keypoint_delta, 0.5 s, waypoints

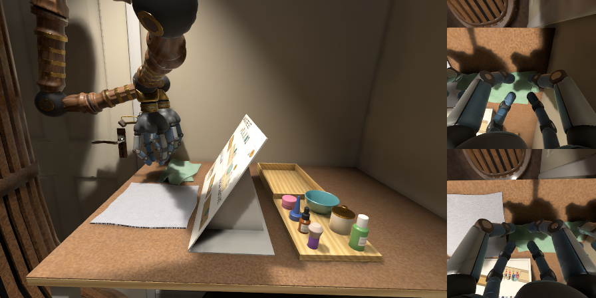R -245 263 778, 10 100 1, 71 -7 70, 44, tips 0 -32 179, 32 0 179, 0 32 179, -32 0 179. L -239 264 938, 10 100 0, -70 7 71, 44, tips 0 32 179, 32 0 179, 0 -32 179, -31 0 179. Base. Camera 349, 1 27 96, 100 -4 0

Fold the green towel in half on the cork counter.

R575529479474498522491502501t500500500i500500500m500500500r500500500 L619529495482497503476505498i500500500m500500500r500500500 B500500500
